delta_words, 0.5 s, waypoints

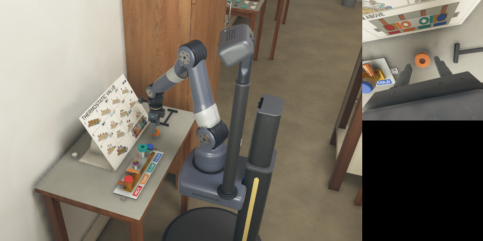R -99 1164 1522, 0 100 0, 20 1 98, 60. Base. Camera 1218, 2 59 81, 100 -3 0

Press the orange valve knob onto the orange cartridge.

R left 1 down 27 tipaway 0 B500500500
